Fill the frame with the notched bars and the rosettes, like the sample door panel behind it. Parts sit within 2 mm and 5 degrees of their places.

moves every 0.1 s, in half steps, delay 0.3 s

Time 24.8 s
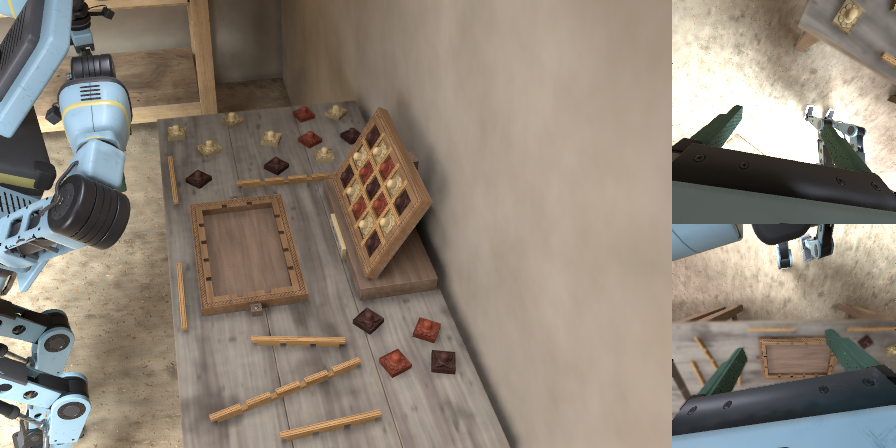C541 R406729543500600501457499590110e420692468 L348761696501600501543501410110e271713684

hold
B505498495
B516492481
B529484465
B540478452
B544476448
B541477451
B532482461
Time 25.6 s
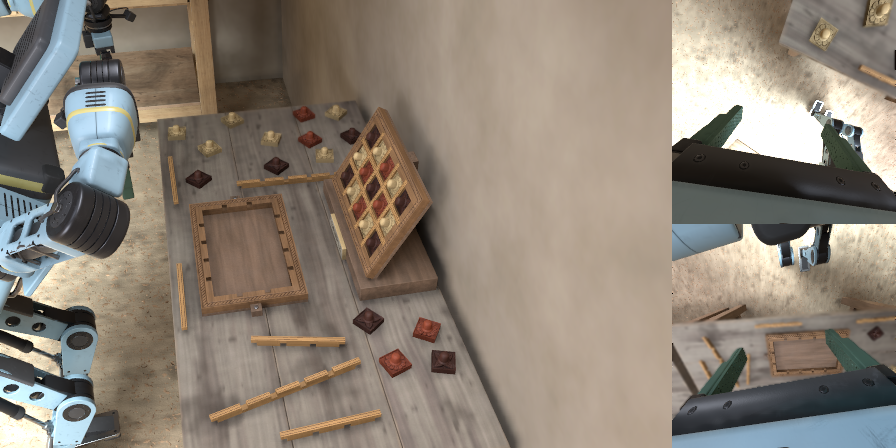C541 R414729536500600501464500593110e422692463 L368761692501600501536500407110e286713686

B519490477
hold
hold
hold
hold
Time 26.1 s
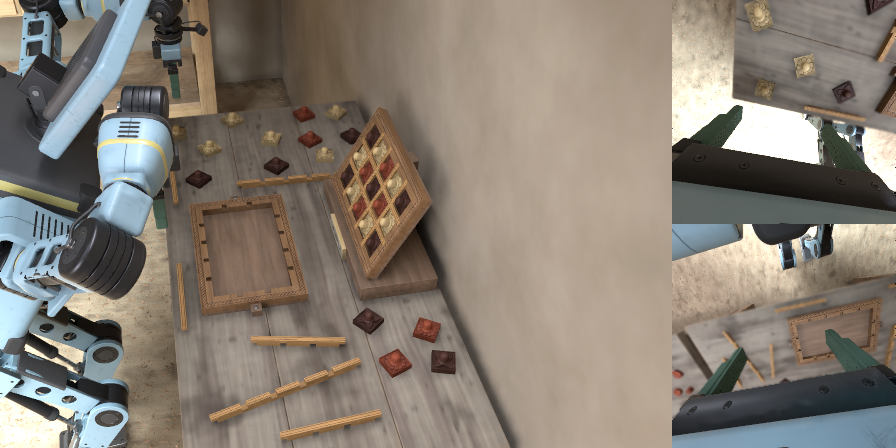C541 R433730520500600501478499597110e429692444 L409761681500600501522501403110e331713687

hold
hold
hold
hold
hold
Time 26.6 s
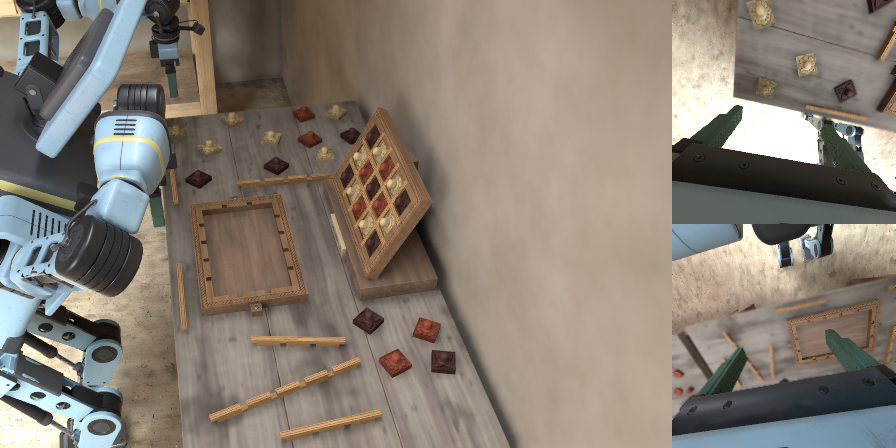C541 R432729521500600501477499597110e429692445 L407761682501600501523501403110e330713687

hold
hold
L498502500
L496506502498498500500
L494510502498496500500
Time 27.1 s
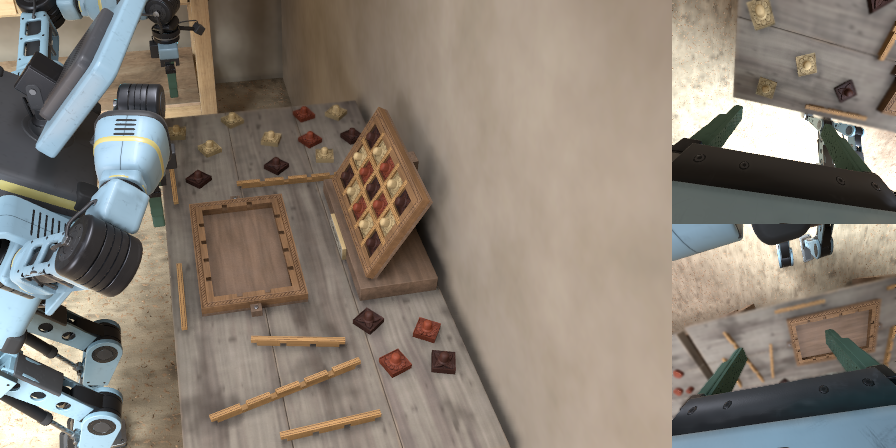C541 R432729521500600501477499597110e429692444 L407761682501600501523501403110e330713687

L494512500498494500500e492516504
L494514500496494500500e492524506
L492518498494494500500e492528506
L494522496494494498500e492530506
L496522494496494498500e494530506
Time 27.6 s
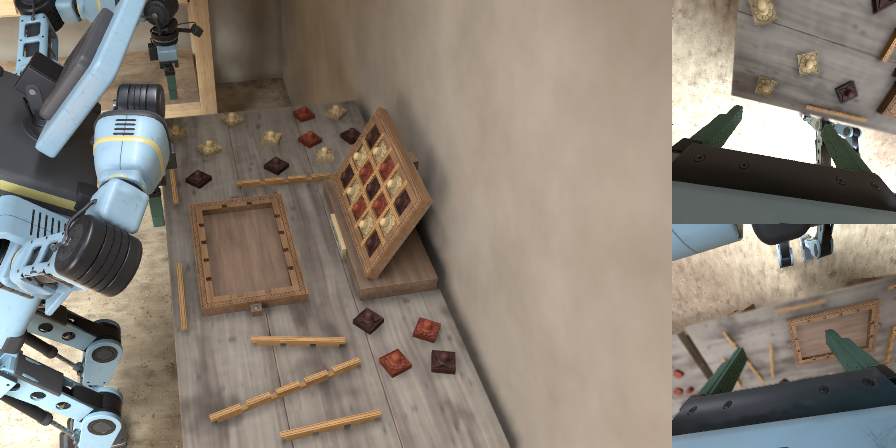C541 R432729521500600501477499597110e429692444 L406763682501600499526499403110e329715687

L498524490494494500500e498536508
L500528488494494500500e502538508
L502528484494496500500e504540508
L506526480494498500500e508540508
L511526476494500500500e514538508
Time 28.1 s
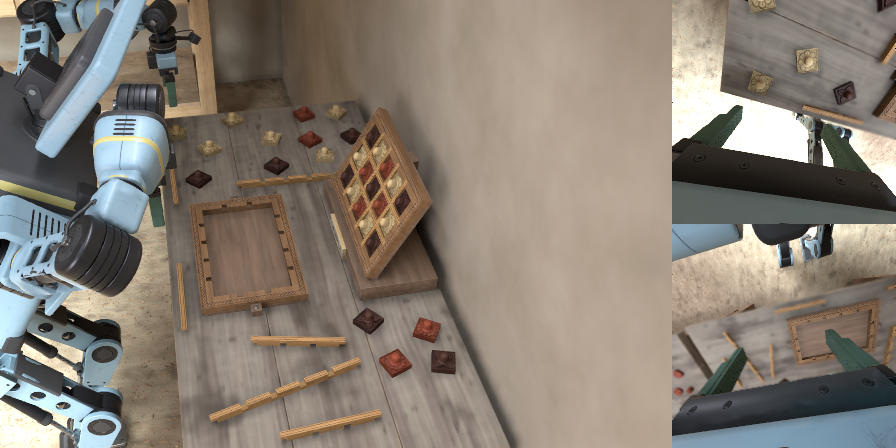C541 R431729521500600501477499597110e429692444 L405770680502600493532493405110e327724689

L515524472496500502500e522532507
L519522470498500502500e526528509
L519520468498502502500e528528507
L521514468500504500500e530526505
L521512468502506500500e534524507
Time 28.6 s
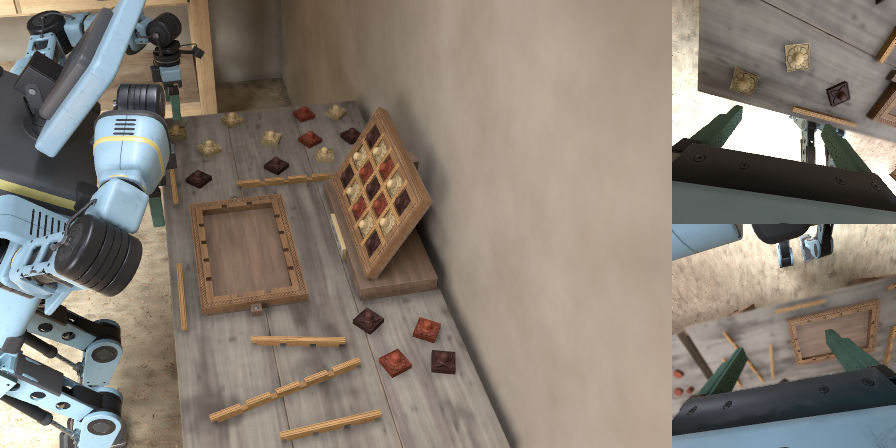C541 R432730521500600501477499597110e429692444 L407777674502599488533488406110e330734691

Re498498500 L521510468502506500500e534514505
L521506470504506500500e534508505
L523502471506506500500e540502503
L521500472506506500500e538498503
L517502478506506500500e530494503
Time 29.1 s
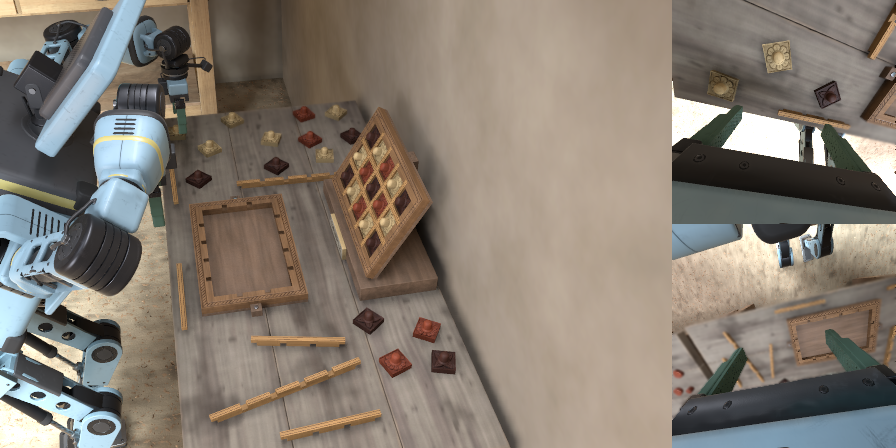C541 R432730521500600501477499597110e429691444 L413781666501599489530489405110e339741693

L514498482506504500500e528494501
L512496484506504500500e524496501
L510498486506504500500e522492501
L508498490506502500500
L506496494506502500500
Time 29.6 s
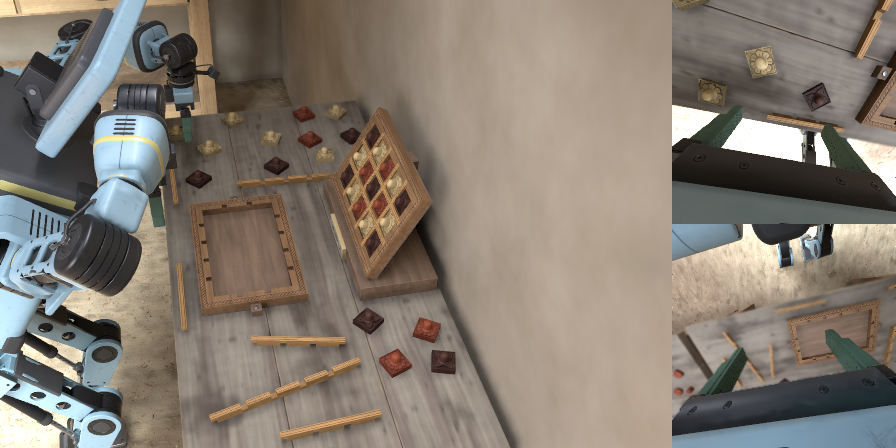C541 R432729521500600501477499597110e429692444 L418781659500600495525495403110e348740693

L502498496
L502500498
L502500498
hold
hold
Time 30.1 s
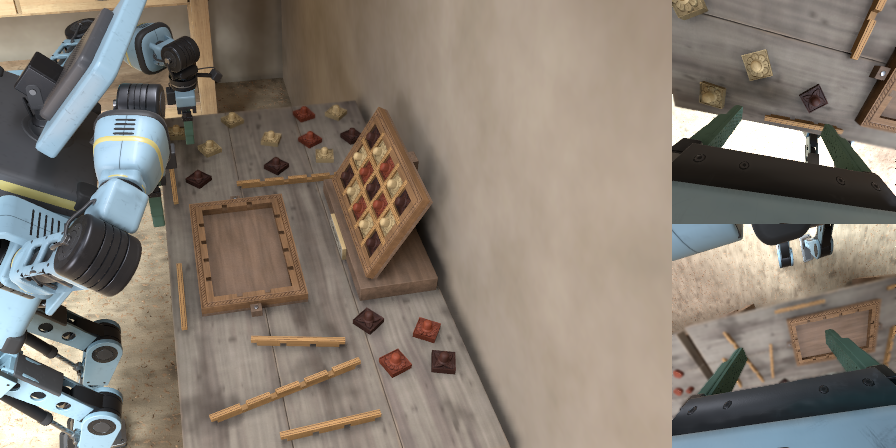C541 R432729521500600501477499597110e429692444 L420780657500600500523500403110e353739693

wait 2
R502500498500502500500
R506498494500506498500
R510498492500510498500
R512498488500512498500
R516496484500516496500e484494488
R518496482500520496500e478492483
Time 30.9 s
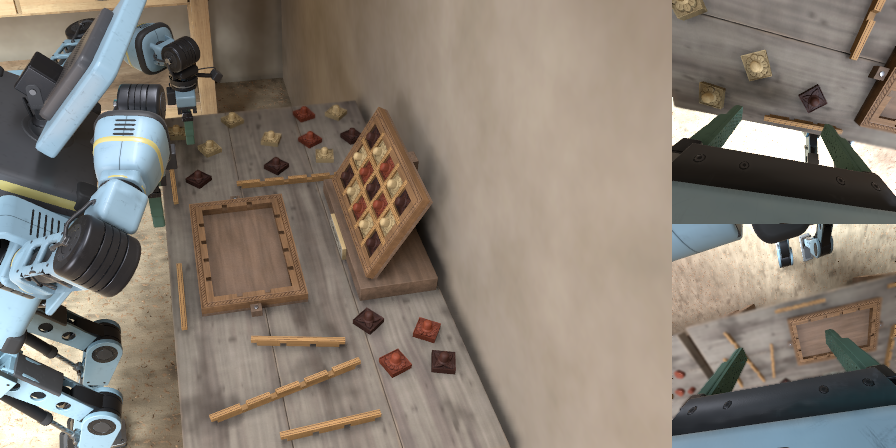C541 R432729520501600501479499598110e429692444 L420780657500600499523500403110e353739693

R521496478500524496500e478494483
R525494475502526496500e478498479
R527492471502528494500e477498477
R529494465502532494500e473500475
R529494461502536494500e471500473
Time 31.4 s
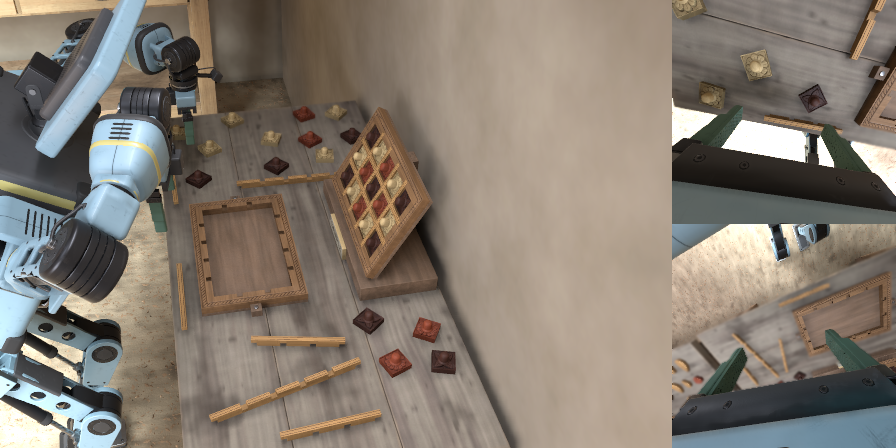C541 R437728516504600501496500600110e425691440 L420780657500600499523500403110e353739693

R529492457504538494500e467502471
R531492453506538494500e465504469
R531494449506542494500e465508469
R529494445506544496500e465510469
R529496439508544496500e465516467
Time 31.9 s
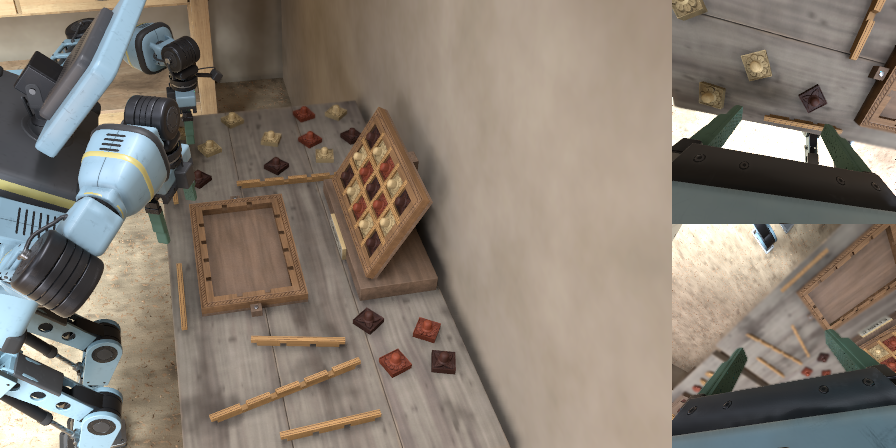C541 R445726506509600501528496596110e417691433 L420780657500600499523499403110e353739693

R528498437510546496500e463520465
R526502433510548496500e463524465
R526506433512548498500e465526467
R524510431514548500500e467530467
R522514431514548500500e469536467
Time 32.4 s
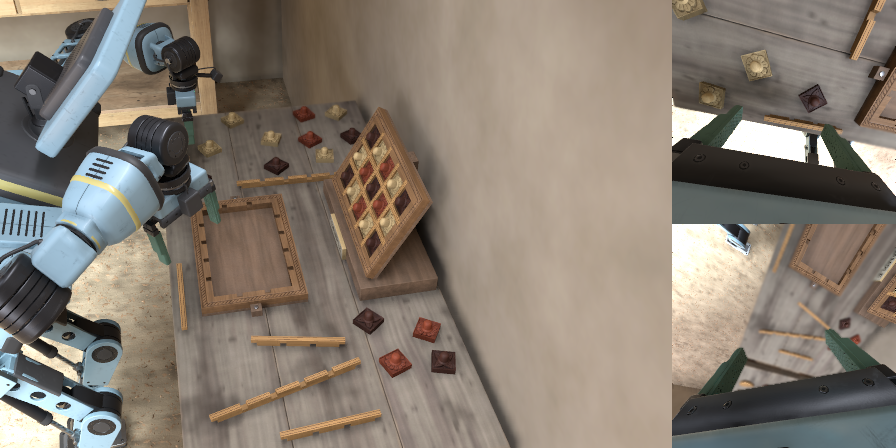C541 R453725489514599505565487575110e407695424 L420780657500600499523499403110e353739693

R520520432514548502500e473540469
R518526436516548504500e475542471
R517532438516546504500e477544473
R517538444516544506500e485550476
R517542450516542508500e490550480
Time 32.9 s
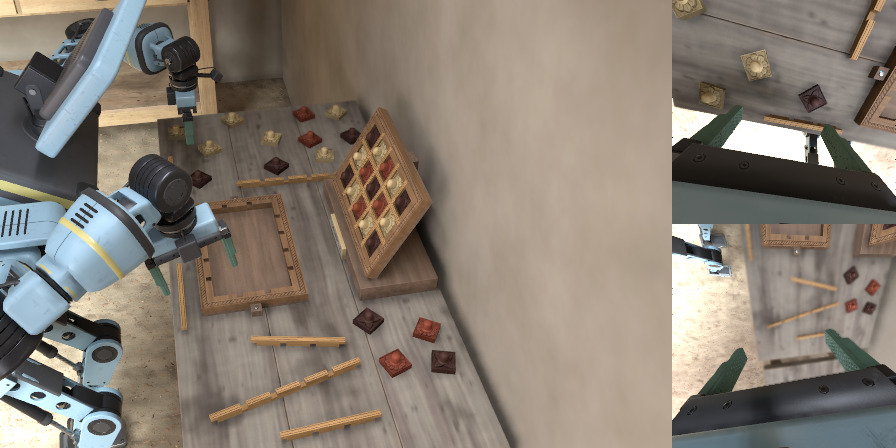C541 R460728470517598511591480535110e398704415 L420780657500600499523499403110e353739693

R519546456516542510500e496548484
R519550464516540510500e500552486
R519554472514538512500e502552488
R518556480514534512500e508550492
R520558488512532514500e516548496
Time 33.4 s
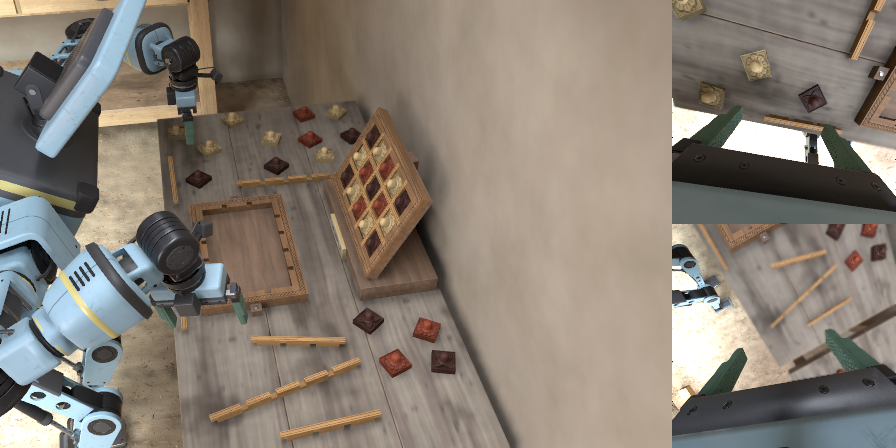C541 R465739455517597520598485491110e395718408 L420780657500600499523499403110e353739693

R522558499512530514500e520546498
R522558505510528514500e524544501
R524554513508526514500e530540507
R524554519506524516500e536540507
R523550523502520516500 L500500500
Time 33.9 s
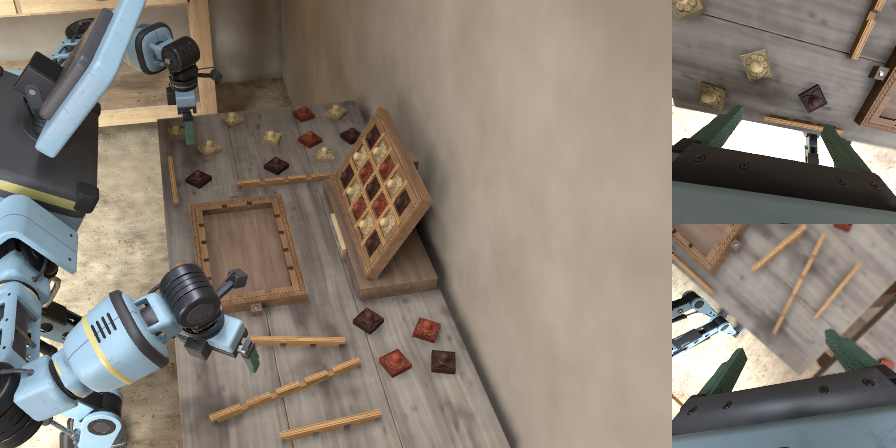C541 R470755450513595528591500458110e398732407 L420780657500600499523500403110e353739693

R525546527500518514500e538524515 Le500500502
R525542531500518512500e534510513
R523536533498518512500e538510517 Le502494502
R521536533496516512500e540512519
R523530531494514510500e536508519
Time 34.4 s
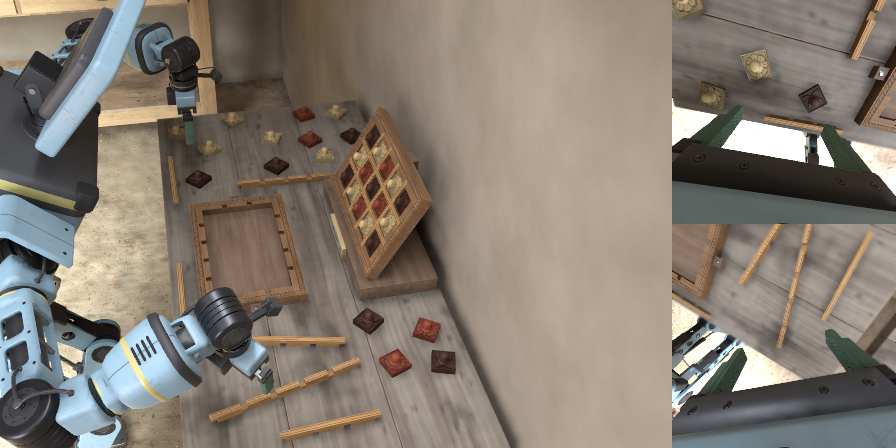C541 R477769455505595531578515440110e407743410 L420780657500600500523500403110e353739693

R521528531492514508500e538504521
R519522528490512506500e536500521
R519518526490512506500e534494521
R519516524488512506500e530490519
R517512522488510504500e532492521
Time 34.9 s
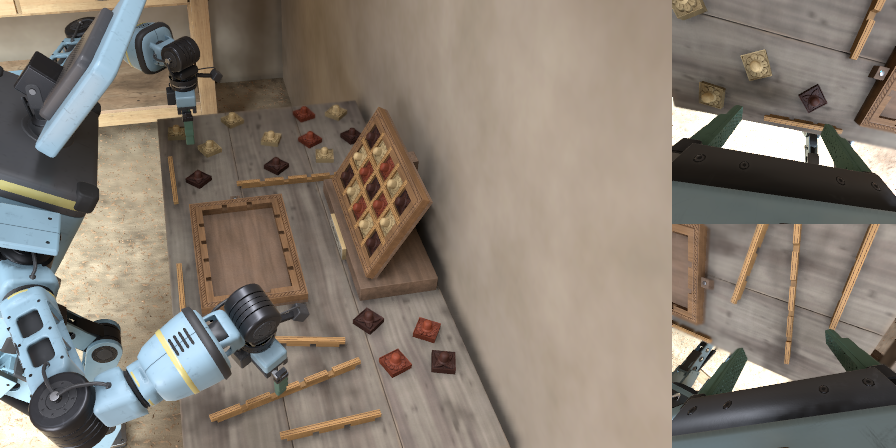C541 R483778463500596526566520428110e418745415 L420780657500600500523500403110e353738693

R518510520488510502500e526492519
R516506516488510500500e522488517
R514504512488510500500e522482517
R514504512490508500500e518486514
R514502510490508500500e520488516
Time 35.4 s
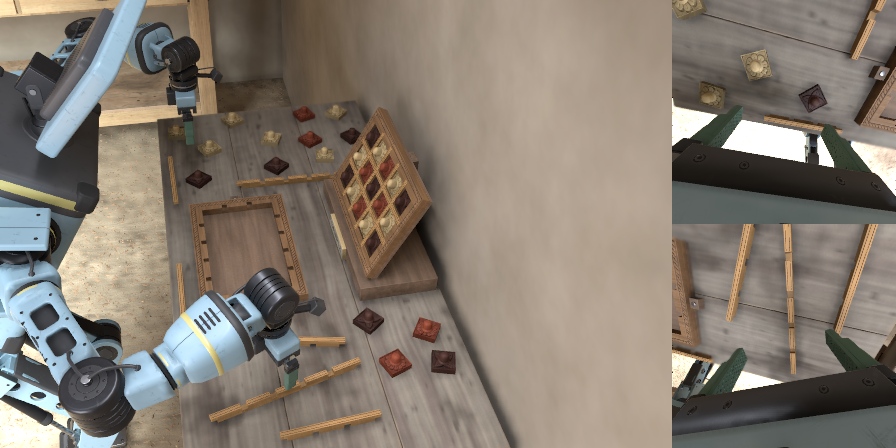C541 R488782470497599516557515419110e427743421 L420780657500600500523500403110e353738693

R512502506490506500500e514488512
R510500504492506498500e514488512
R508498504492506498500e508488508
R506500502494504498500e510490508
R506500502496504498500
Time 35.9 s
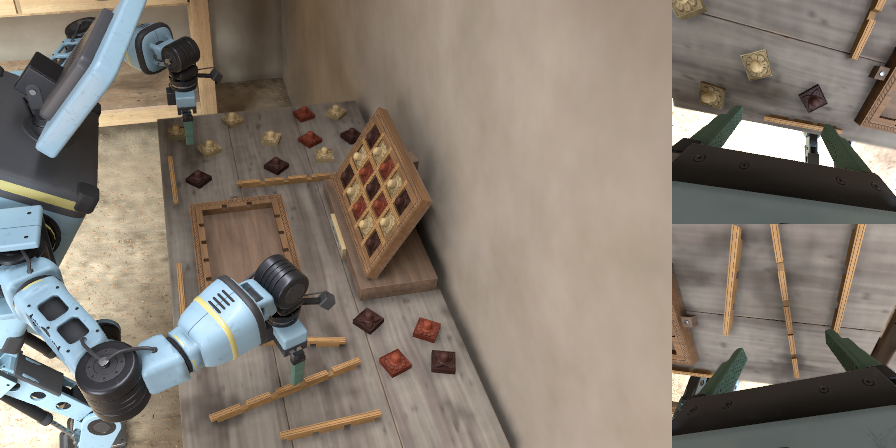C541 R492783473498600506550506414110e432739425 L420781657500600499523500403110e353738693

R504500502496502500500
R504496502
R502500500498502500500
hold
hold
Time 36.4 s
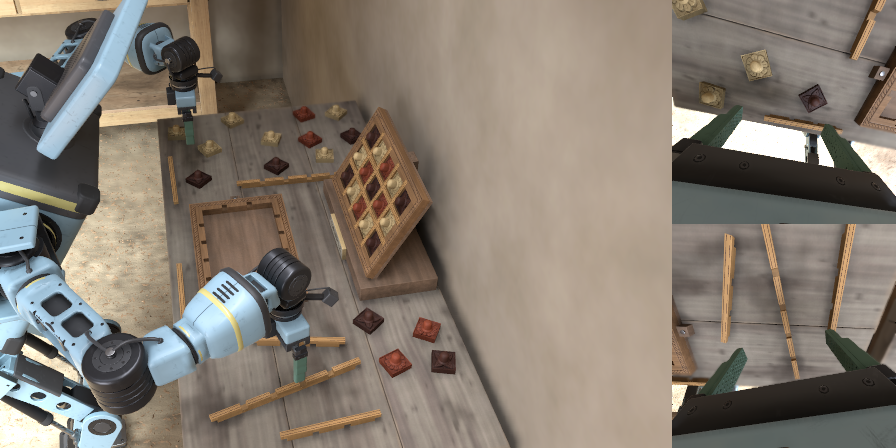C541 R494783474500600501547501412110e434737427 L420780657500600500523500403110e353739693

E502501
E515512
E535529
E548539
E543535
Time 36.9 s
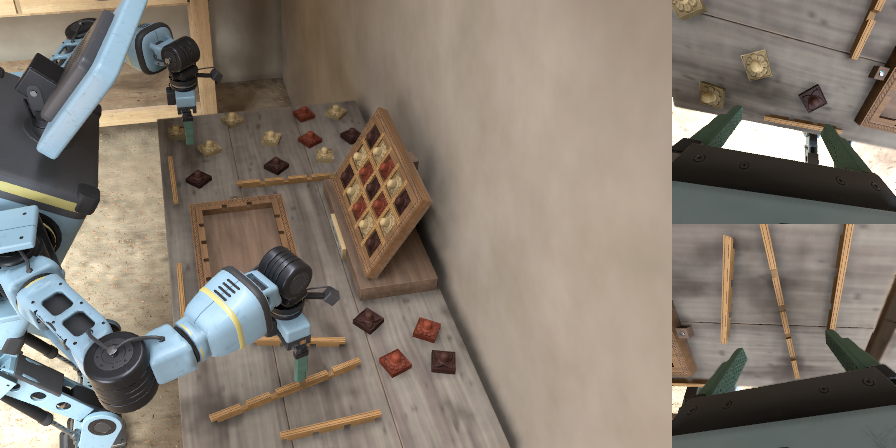C541 R494783474500600500546500411110e434737427 L420780657500600499523500403110e353739693

hold
hold
hold
hold
hold
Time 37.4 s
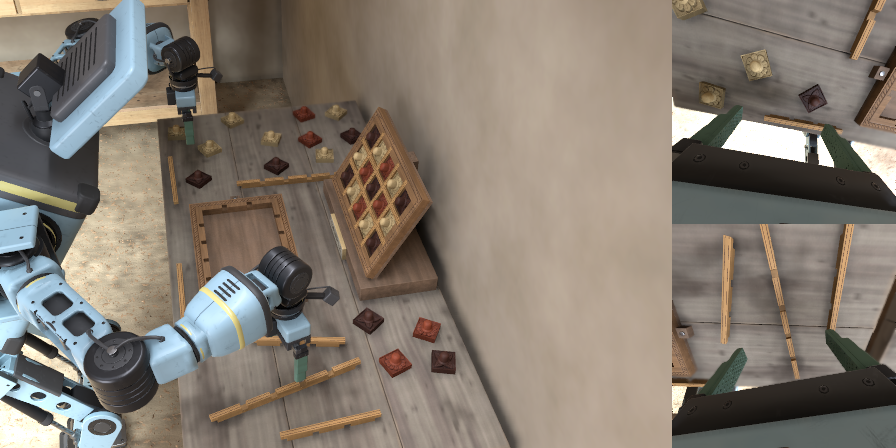C541 R494783474500600500546500411110e434737427 L420780657500600499523500403110e353739693

hold
R500502500500500500460 L504500499502500500460
R500516500500500500460 L519506496502500500460
R500534500500500500460 L541512491500502500460
R500554500500498500460 L567516487500502500460
R498566500502498499460e495514495 L584520483500500500460
R500558500502500499473 L590524482500500498467
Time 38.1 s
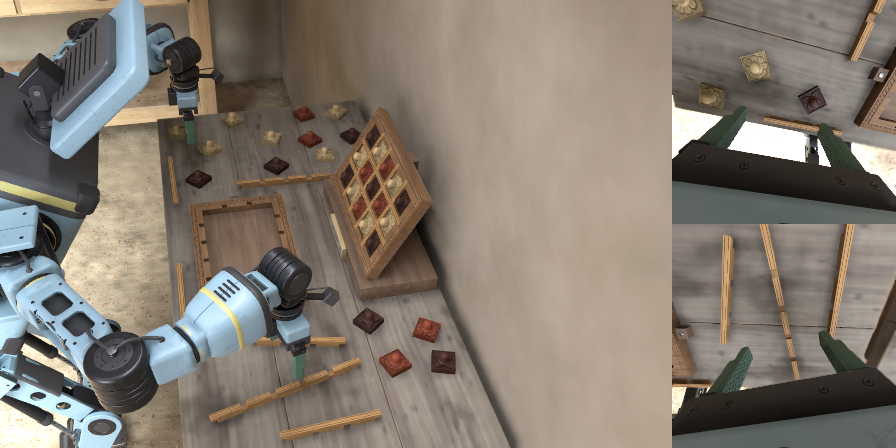C541 R494784474500600500546500411086e434737427 L421781657500600500523500403092e355739693

R500540500 L591522480500502498500
R500520502 L592522483e579502469
L592524483
R500500500 L593522481
L591524480502502499500
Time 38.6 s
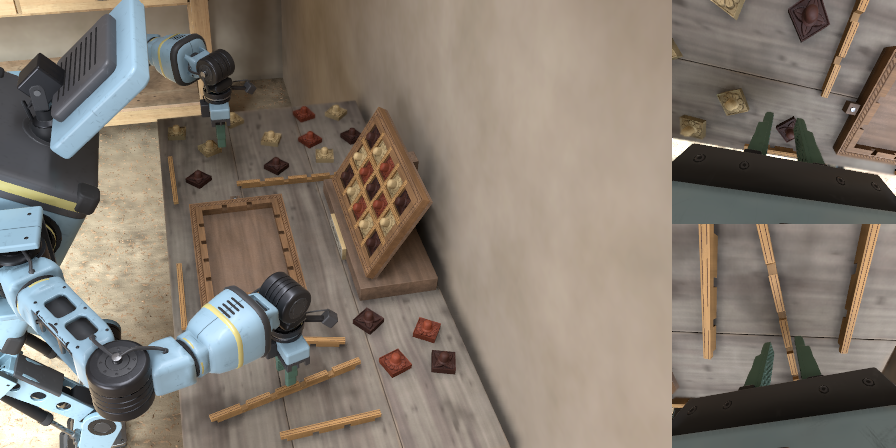C541 R494799474500600500546500411030e434741427 L444786652500600500521500402030e376741688

L592522483
L592522483
L592522483
L589524482500502498500
L571524486
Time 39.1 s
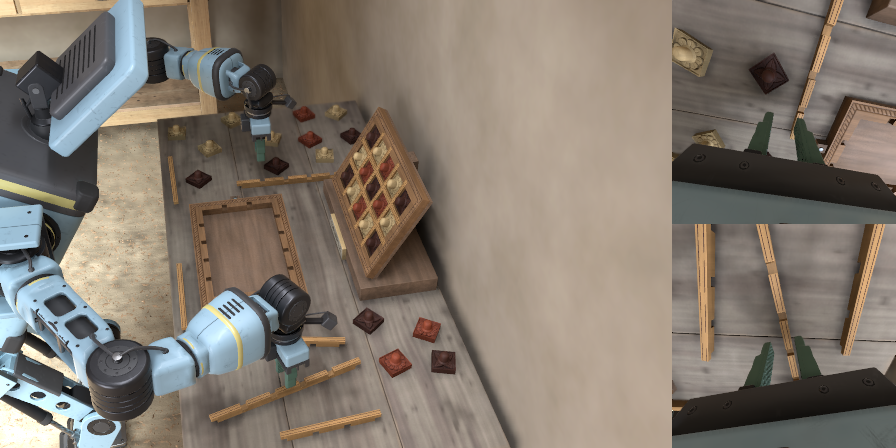C541 R494799474500600500546500411030e433741427 L469793647500600501520501402030e398743675

L549520491
L525512498
hold
hold
hold
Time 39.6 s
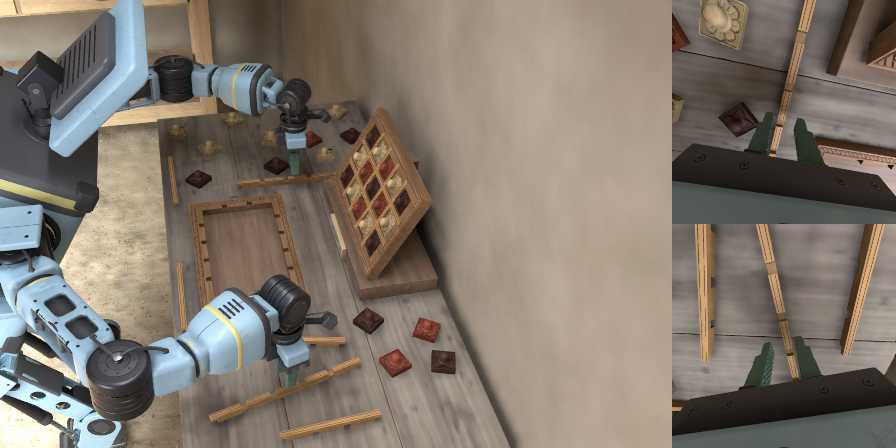C541 R494799474500600500546500411030e434741427 L490799643500600500520500402030e414745658

L503508505
L506520510
L504532507
L501538502500498500500
L500534500
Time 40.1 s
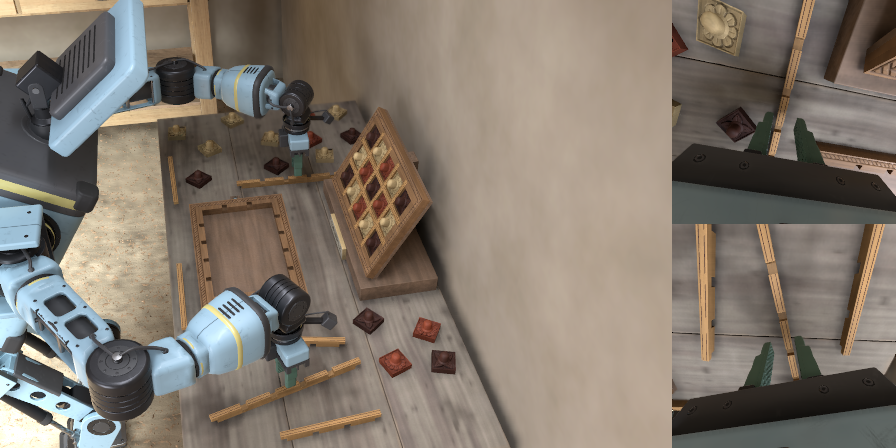C541 R494799474500600501546500411030e433741427 L491800643500600501520500402030e415745658

L500526500
L500516500
hold
hold
L500498500498500500470
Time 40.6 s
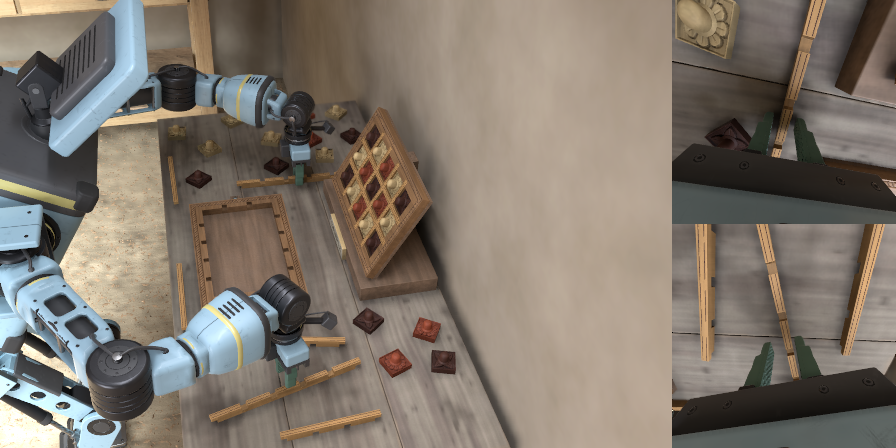C541 R494799474500600501546500411030e433741427 L491809644500600501521501402030e415750656

hold
L500500502500500500500
hold
hold
hold
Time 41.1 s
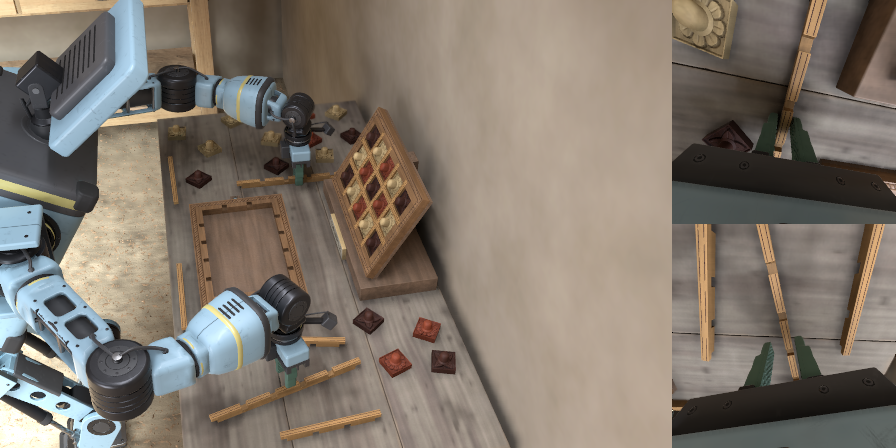C541 R494799474500600501546500411030e433741427 L491809644500600500521500402012e415750656

L500476500
L499452496500498500500
L496436483500488500500
L491440469500476500500
L488458456500468500500
L485482449500466500500
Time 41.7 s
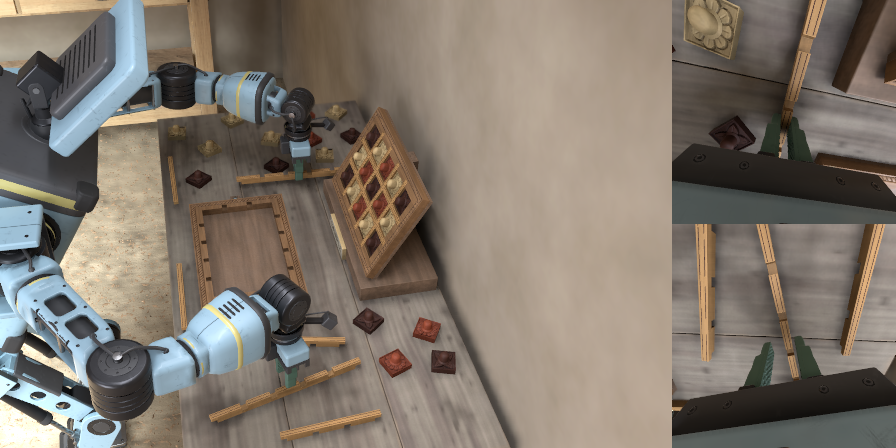C541 R494799474500600501546500411030e434741427 L491804644501600500521500402011e415747657

L484494445500466500500
L484498445500464500500
L484500445500464500500e506498493
L484500445500464500500e506494493
L482500444498464500500
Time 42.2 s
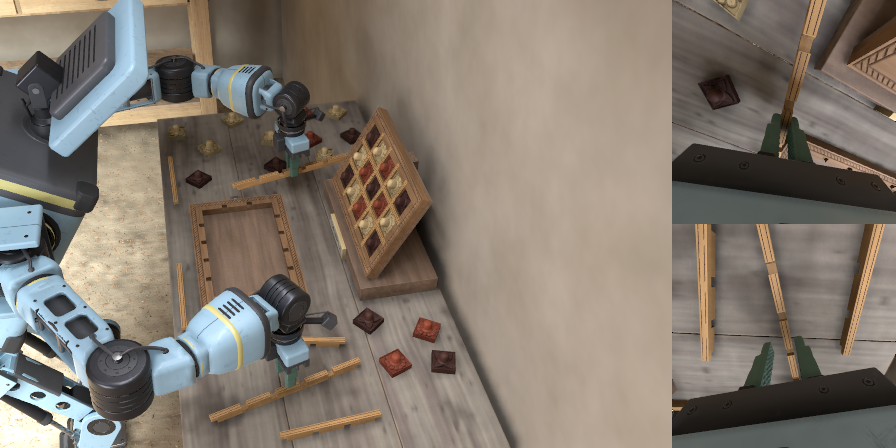C541 R494799474500600501546500411030e433741427 L488795632501600500548500412011e415744658

L482500444498464500500
L484500445500464500500
L484500445500464500500
L484500445500464500500
L484500445500464500500
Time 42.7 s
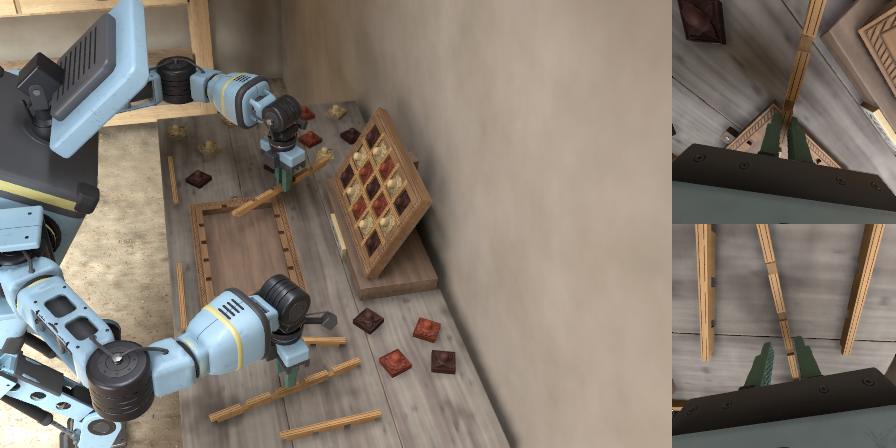C541 R494799474500600501546500411030e434741427 L483795617501600500575500434011e417744656

L484502445500464500500
L484500445498466500500
L484500445498466500500
L484500445500464500500
L484500445500464500500
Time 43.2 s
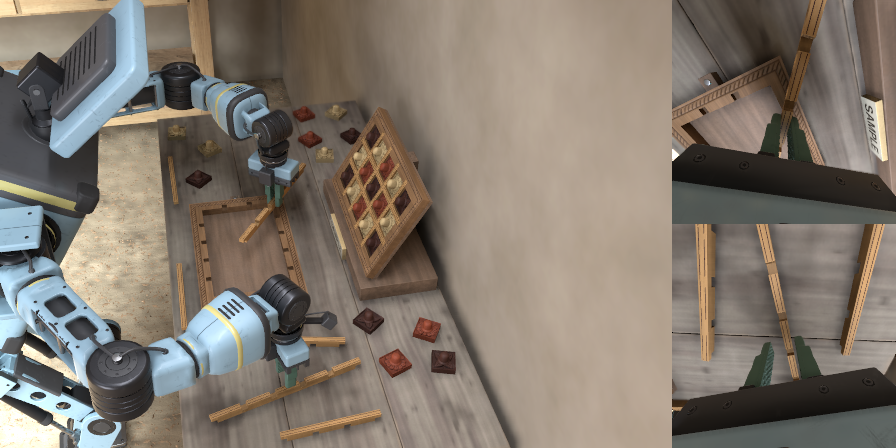C541 R494799474500600501546500411030e434741427 L479795601501600501593500463011e420745650

L484500445500464500500
L484502445500464500500
L484504447500464500500
L486512454500468500500
L490520465498474500500
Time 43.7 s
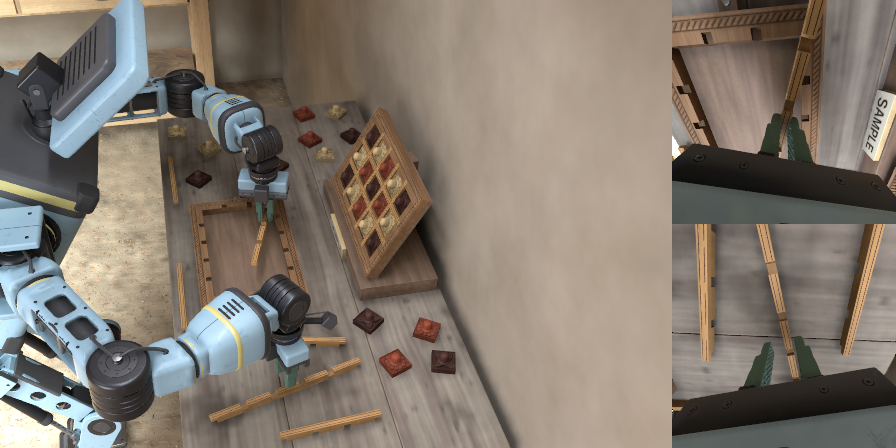C541 R494799474500600501546500411030e434741427 L475795586500600500600500496011e423745643

L494526480498484500500
L497526493
L500516500
hold
hold
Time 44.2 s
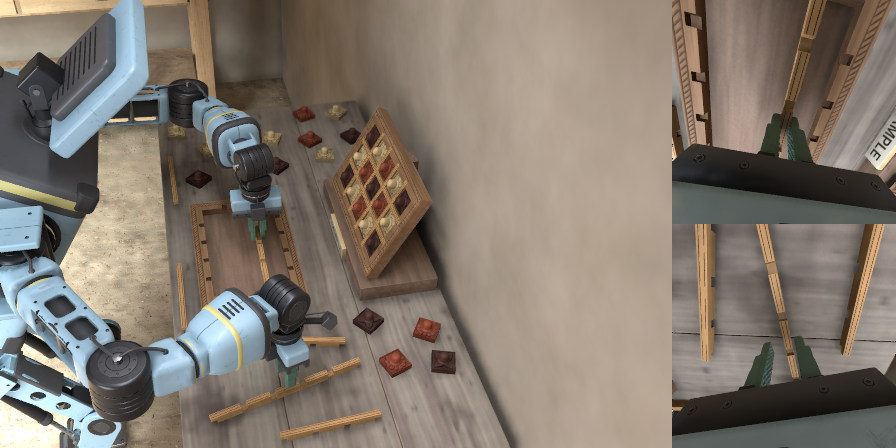C541 R494799474500600501546500411030e434741427 L471799575500600500597500523011e426748637

hold
L500502502
L500506502
L500512502
L500512500
L500508500
hold
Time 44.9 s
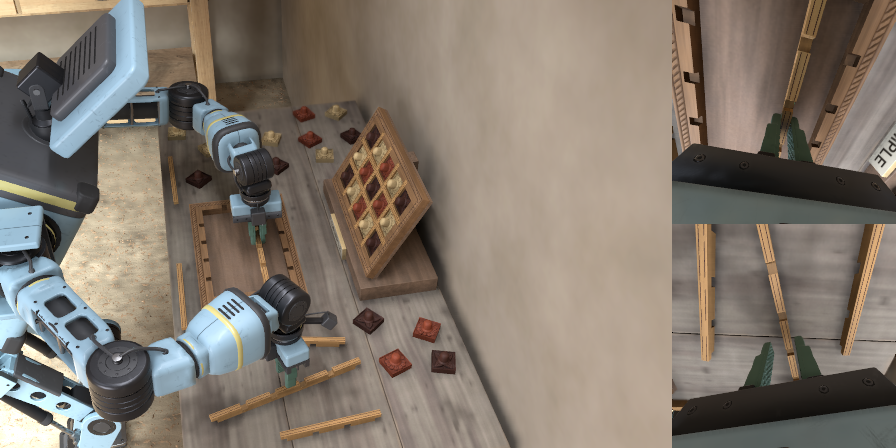C541 R494799474500600501546500411030e434741427 L471802575500600500597500523011e425750637

hold
hold
R501516496498502500500 L500502498499498498500
R502534492498504500500 L499504498
R501542494500504500500 L499506498498498500500
